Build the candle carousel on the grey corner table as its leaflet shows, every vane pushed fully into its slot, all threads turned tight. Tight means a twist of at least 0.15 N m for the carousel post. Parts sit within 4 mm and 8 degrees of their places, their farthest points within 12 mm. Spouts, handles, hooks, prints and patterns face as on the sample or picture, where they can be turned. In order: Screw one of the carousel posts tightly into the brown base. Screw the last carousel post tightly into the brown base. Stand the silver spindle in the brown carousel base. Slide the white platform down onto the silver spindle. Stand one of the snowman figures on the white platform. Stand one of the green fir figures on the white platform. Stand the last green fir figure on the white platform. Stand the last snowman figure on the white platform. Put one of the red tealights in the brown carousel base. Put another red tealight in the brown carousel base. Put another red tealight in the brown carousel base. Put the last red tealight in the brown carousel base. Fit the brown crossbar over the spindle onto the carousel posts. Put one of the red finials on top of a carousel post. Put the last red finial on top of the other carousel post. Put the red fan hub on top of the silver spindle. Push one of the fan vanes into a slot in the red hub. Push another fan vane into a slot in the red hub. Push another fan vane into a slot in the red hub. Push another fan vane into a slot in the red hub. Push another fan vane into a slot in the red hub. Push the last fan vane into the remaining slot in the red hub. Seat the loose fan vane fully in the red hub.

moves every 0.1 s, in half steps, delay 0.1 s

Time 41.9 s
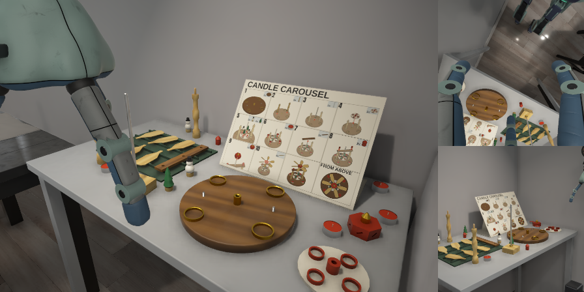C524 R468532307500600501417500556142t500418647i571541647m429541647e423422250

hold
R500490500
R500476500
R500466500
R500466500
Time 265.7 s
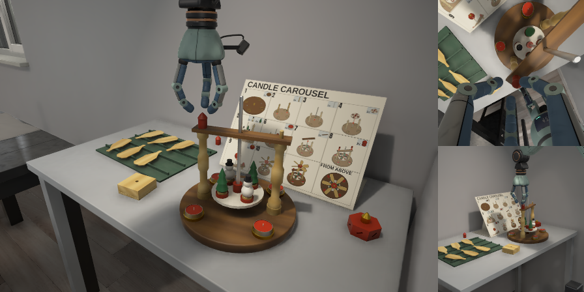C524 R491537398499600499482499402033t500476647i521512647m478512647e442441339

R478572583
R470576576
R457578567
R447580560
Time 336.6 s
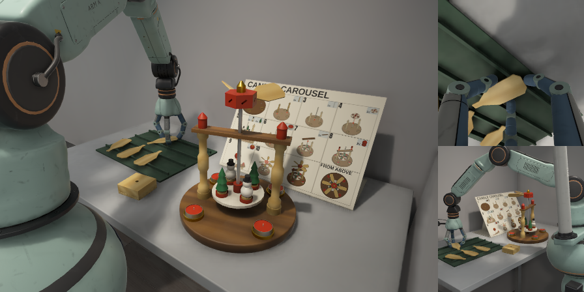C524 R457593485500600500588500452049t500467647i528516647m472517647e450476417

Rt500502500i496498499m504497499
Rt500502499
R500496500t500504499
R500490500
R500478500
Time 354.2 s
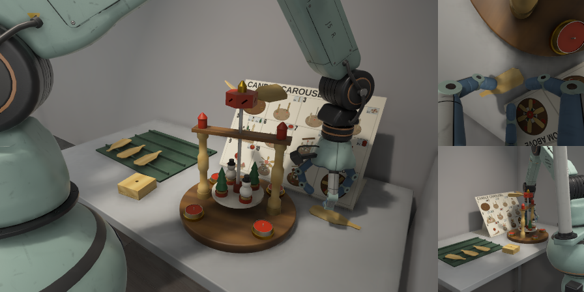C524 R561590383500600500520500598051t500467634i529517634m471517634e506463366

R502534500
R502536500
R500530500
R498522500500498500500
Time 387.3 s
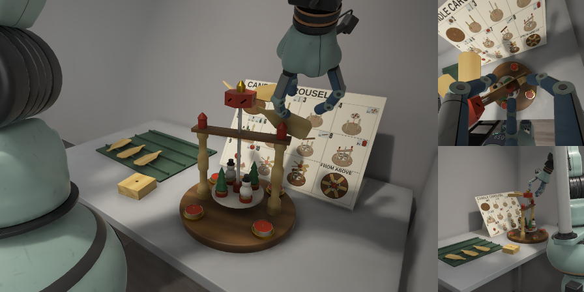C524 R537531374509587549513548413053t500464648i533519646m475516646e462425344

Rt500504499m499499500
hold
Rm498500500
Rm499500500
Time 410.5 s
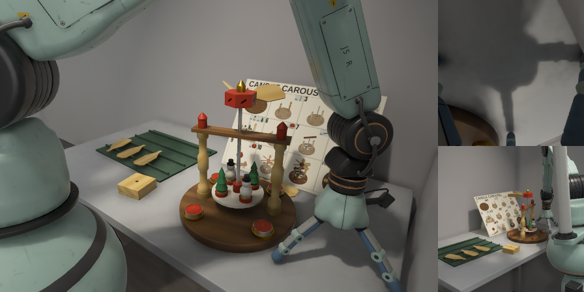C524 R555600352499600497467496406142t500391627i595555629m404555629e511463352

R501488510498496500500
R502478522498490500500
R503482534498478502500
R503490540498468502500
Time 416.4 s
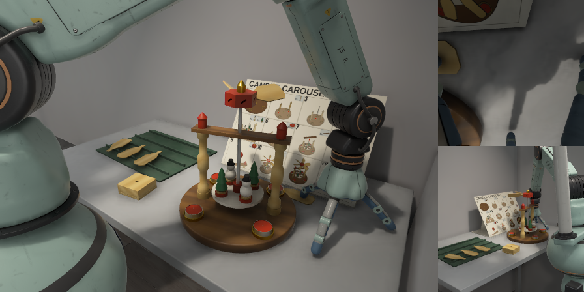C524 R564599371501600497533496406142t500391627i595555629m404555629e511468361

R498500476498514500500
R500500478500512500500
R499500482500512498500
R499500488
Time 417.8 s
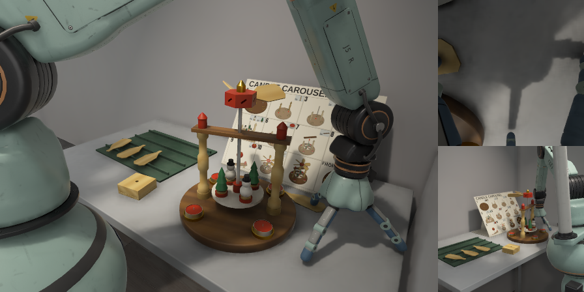C524 R562599362501600496509496401142t500391627i595555629m404555629e511466357

R482500477498526500500
R482500477498526500500
R482500477498526500500
R484500479500526502500
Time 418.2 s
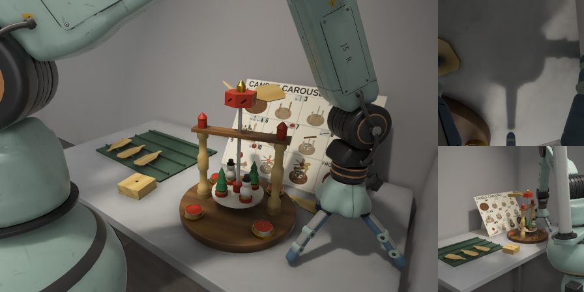C524 R558599357500600495490495401142t500391627i595555629m404555629e511464355

R484500479500526502500
R485502481498520500500t500499500
R489500485498514500500
R494500494500508500500
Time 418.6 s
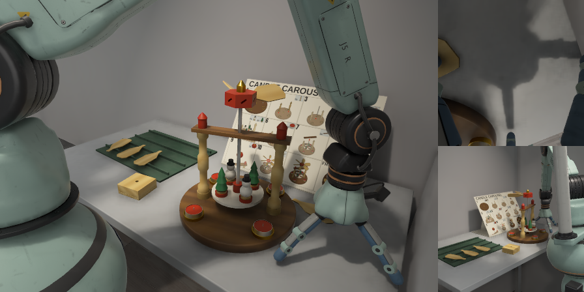C524 R555599352499600495473495404142t500390627i595555629m404555629e510462353

hold
Rt500501501
hold
R500498500
R502488502t500502500
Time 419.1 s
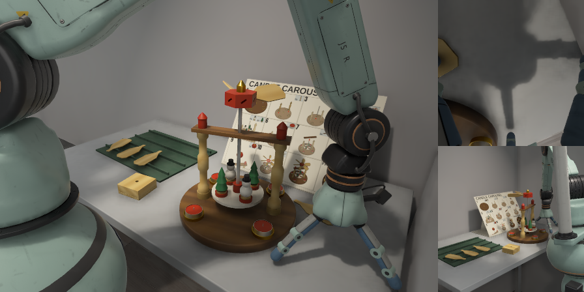C524 R554598352499600496471495405142t500390627i595555629m404555629e510462353

R506476506500496500500
R512472523504488500500t500500499
R519474536506482498500t500499500
R519480534506482498500
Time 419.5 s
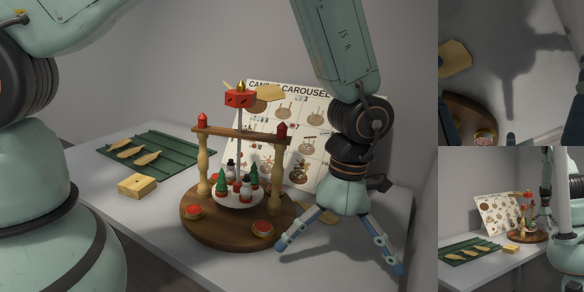C524 R557593356500600498478498402142t500392627i595555629m404555629e508460354

R514486525504486498500
R507494513
R502498504502498500500
hold
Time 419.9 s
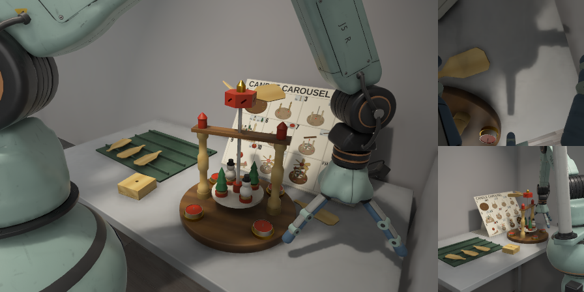C524 R559591360500600500484500401142t500391627i595555629m404555629e508459355

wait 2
Rt500504503i497498503m504498503
Rt500512510i489493509m511494509
Rt500518514i481489514m519489514
Rt500517513i479488514m519489514
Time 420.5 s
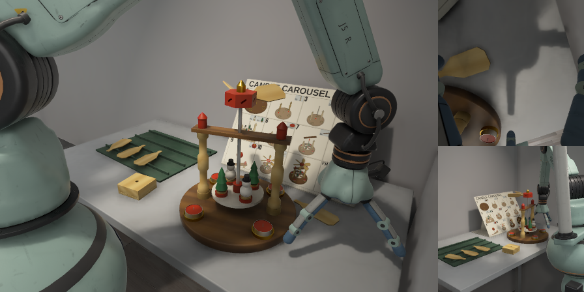C524 R559591360500600500485500401142t500398633i589552634m411552634e508459354

Rt500516510i485491510m515491510
Rt500511506
hold
Rm502499501
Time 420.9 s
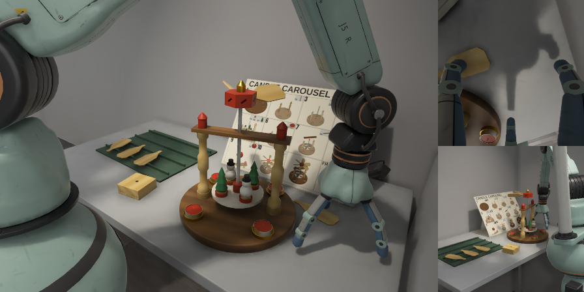C524 R559591360500600500484500401142t500417646i572541646m428542646e508459354

Rt500506500i494497500m506497500
R502496506500502500500t500512500i489494500m511494500
R503494512500504500500t500511500m511494500
R503494516500504500500t500509500i491495499m510494500
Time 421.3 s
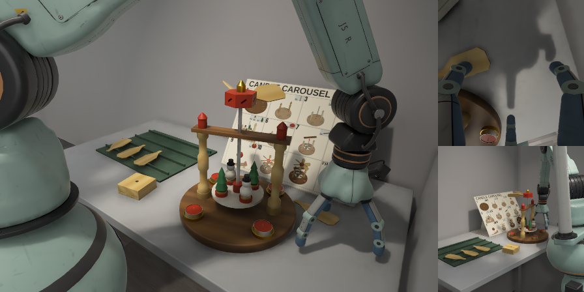C524 R559591361500600500483500401131t500427647i563537647m436537647e507459355

R503494516500506500500t500506500i491495500m510494500
R503494516t500505500i490494500m510494500
R503494516500504500500t500505500i490494500m510494500
R503494516500506500500t500507500i490494500m510494500
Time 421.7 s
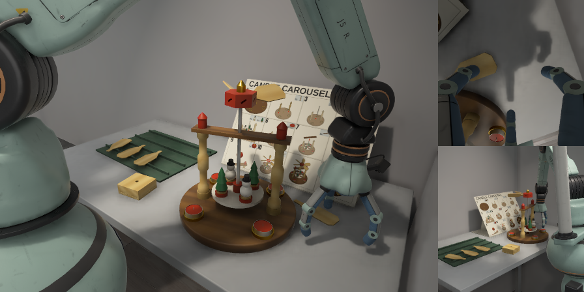C524 R559589364500600500480500402108t500435647i552530647m448530647e507459357

R503494516500506500500t500508500i490494500m511494500
R503496516500504500500t500508500i490494500m511494499
R503496516500504500500t500508500i490494496m510494495
R501496516500504500500t500509500i490494491m510494490
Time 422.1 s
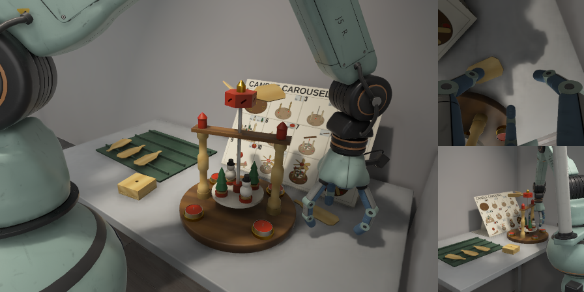C524 R560588368500600500476500403083t500444647i541523647m461523646e506459358

R503496516500504500500t500509500i490494488m505497494
R503496516500506500500t500511496i496498494m504498494
R503494516500506500500t500512492i497498495m503498495
R503492514500504500500t500512489
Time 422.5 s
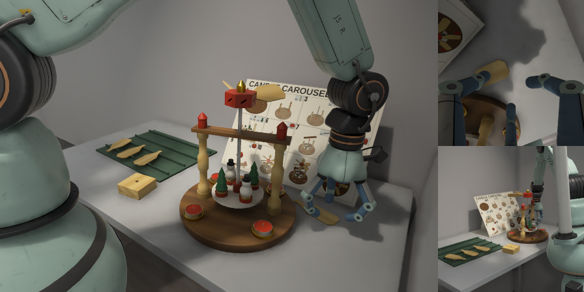C524 R561587371500600500472500404060t500457645i530517636m469518637e505459360

R503492514500504500500t500505494
R503492514500504500500t500503496
R505494514500504500500t500502498
R505494516500506500500t500502502i496498499m504498499
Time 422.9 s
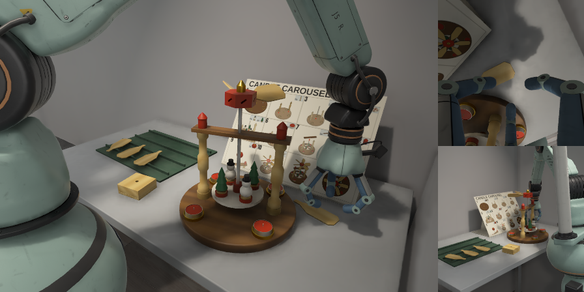C524 R561585375500600500470500405051t500465636i529516634m471516634e505459361

R503496516t500499502i500501500m500501500
R503498516500504500500t500500499i499500500m501500500
R503502514500504500500t500501497i502501501m498501501
R503508510502504500500t500501497
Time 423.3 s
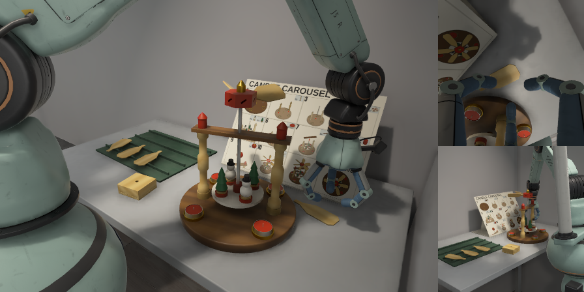C524 R562585378500600500466500406049t500466636i527516634m473516634e505460363

R502514506
R500516502
R500514500
R500510500
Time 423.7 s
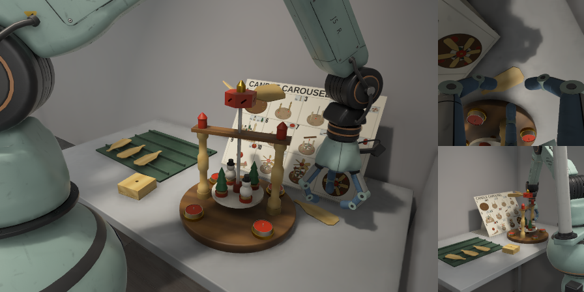C524 R562588379500600501465501406050t500467634i529516634m471516634e506462363

hold
hold
hold
R500512498
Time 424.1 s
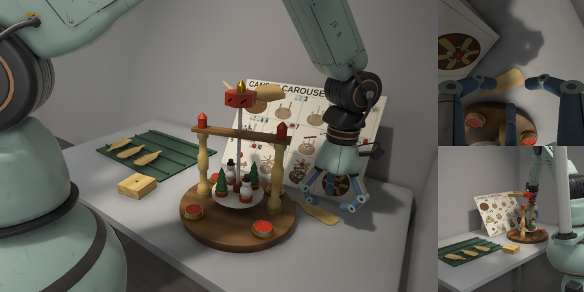C524 R562588379500600501465501406050t500467634i529516634m471516634e506462363

R500528498
R500538498
R500538500500498500500
R500530500
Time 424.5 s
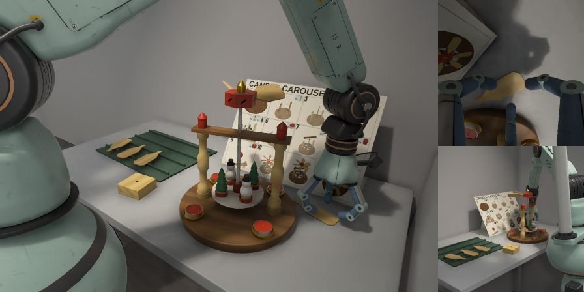C524 R562596379500600501466500406050t500467634i529516634m471516634e509467364

R500522500
R500512500
hold
hold
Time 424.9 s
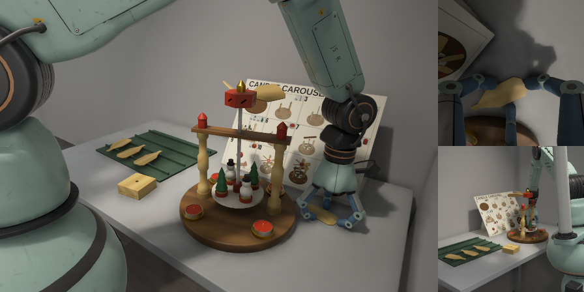C524 R562598379500600501466501406050t500467634i529516634m471516634e510468365

R500504500
hold
hold
Rt500505499i496498499m504498499
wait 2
R500504500t500500499i500500499m501499499
Rt500502498i497498497m504497497
Rt500504497i494497496m507495496
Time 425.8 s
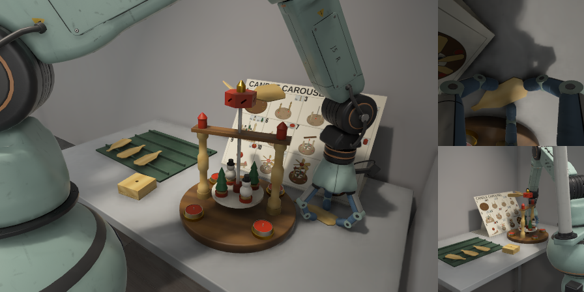C524 R562599379500600501466501406047t500468633i527515633m472516633e510469365

Rt500505498i494497497
Ri496498499
hold
R500504500i499499500m506494497
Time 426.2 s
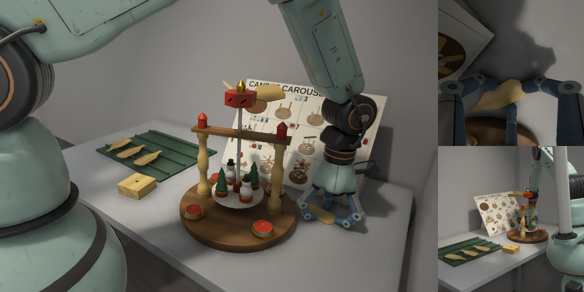C524 R563599379500600501466501406044t500469633i523514631m473517632e510469365

Rt500506497i499499500m506493497
Rt500505498
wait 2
R500484500m505492497
R500466500
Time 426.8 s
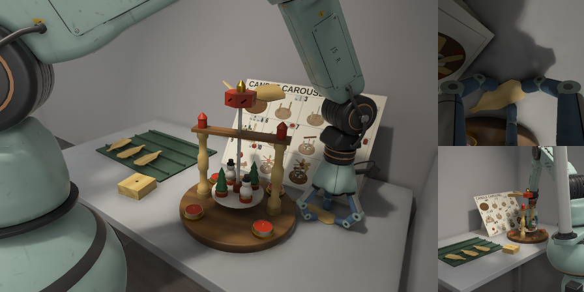C524 R562598379500600501466501406044t500469633i523513631m474517632e510468364

R500458500
R500462500
R500478500i498499498
hold
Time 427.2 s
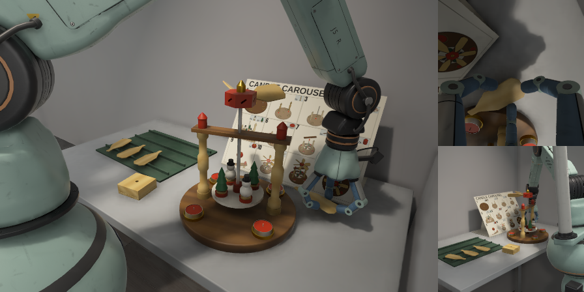C524 R562590379500600501466501406043t500468633i522513631m474516632e507463364

R500500500
hold
R500496500
R500476500
R498452500502498498500
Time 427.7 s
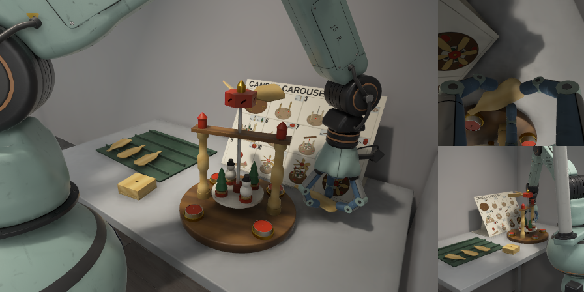C524 R562588379500600501466501406042t500468633i521512629m474516632e506462363

R492422497511490493500
R488398495521482488500
R482384495525476486500
R474386494525476486500
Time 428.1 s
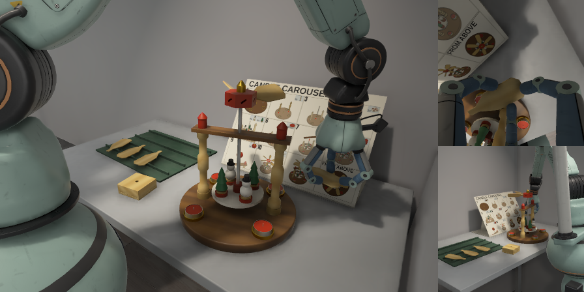C524 R560567379508599514478515404042t500468633i521512629m474516632e495446357

R468390496523478484500
R466390495523478482500
R460388497523476482500
R460394501521476482500
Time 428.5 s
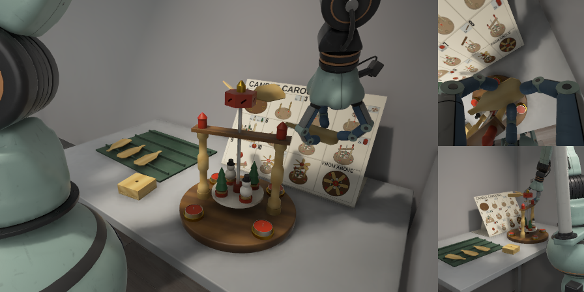C524 R552543378517593533498534406042t500468633i521512629m474516632e475431349

R457396509522478480500
R457404515522480480500t500506497m504492498
R465426513515484483500
R475450510511490489500
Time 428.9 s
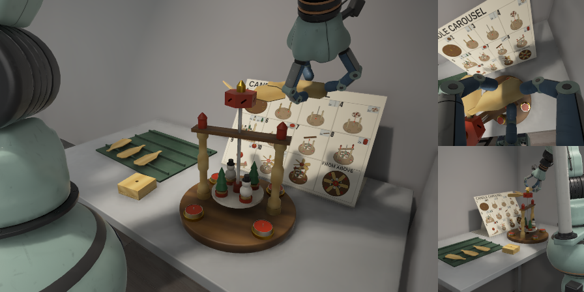C524 R544523381525584549518546413042t500468633i521512629m473516633e456423345

R487478507506494496500
hold
hold
hold
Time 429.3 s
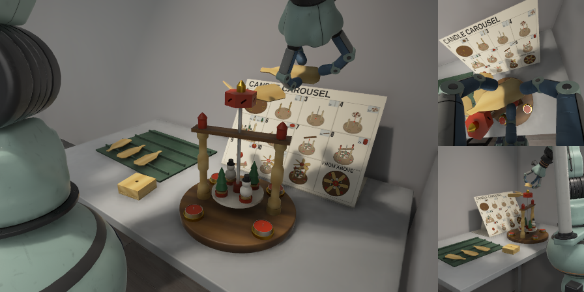C524 R542520382525582552521548415042t500469633i521512629m473516633e453422344

R499514490498502500500
R498530480496502498500
R494542469496504498500
R492546467496504498500
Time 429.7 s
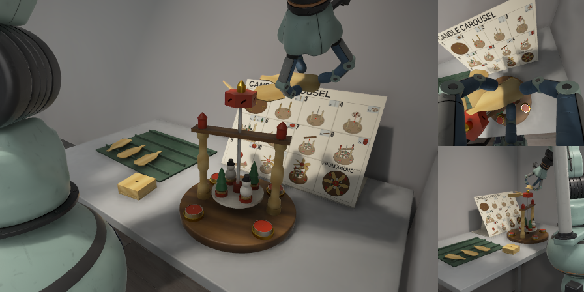C524 R542525378527582550520546413042t500469633i521512629m473516633e455423344

R490540473496504498500
R487528485
R486514495
R490504501498500500500
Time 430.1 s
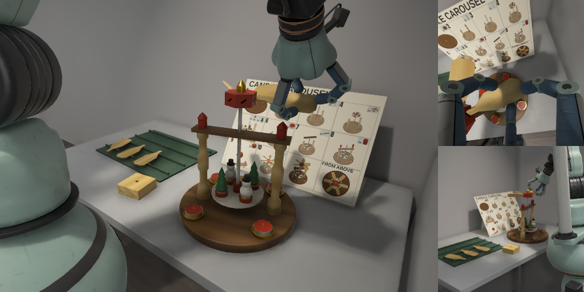C524 R539532374529583548518545412042t500469633i521512629m473516633e456423344

R494500502
hold
hold
hold
hold
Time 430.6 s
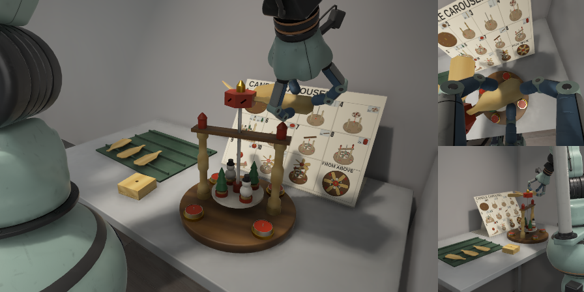C524 R539532374529583548519544412042t500469633i521512629m473516633e455423344

hold
R502502498
R500502500
R496500502
hold
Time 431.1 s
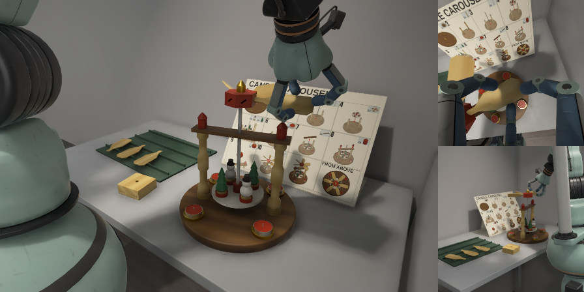C524 R539532374529583548519544412042t500469633i521512629m473516633e455423344

hold
hold
R496500502
R494500504
hold
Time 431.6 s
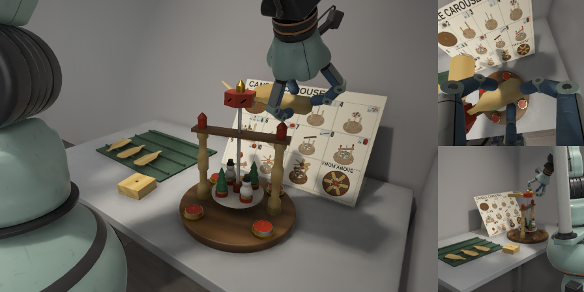C524 R538532375529583547519544412042t500469633i521512629m473516633e455423344

hold
hold
R494500504
R490500505500498498500
R487500507502496498500
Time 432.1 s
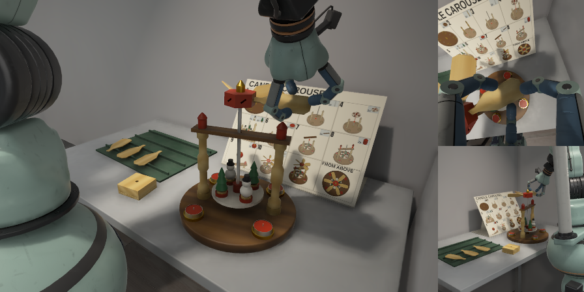C524 R537532375529583548519544412042t500469633i521512629m473516633e454422344

R487500507502496500500
R487500507500496500500
R487500507500496500500
hold
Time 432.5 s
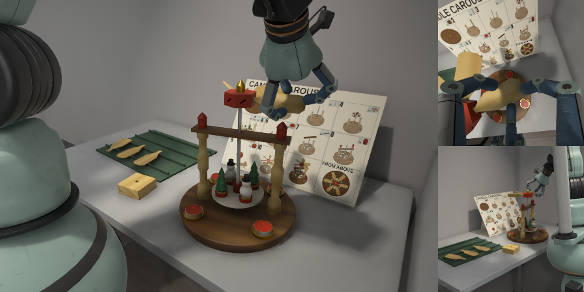C524 R535532376528583549522544413042t500469633i521512629m474517633e453422344

hold
hold
R500500500
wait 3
R498500502t500503499m503495498
Rt500501500m500499500
R496498502t500498502i502501500m498501500
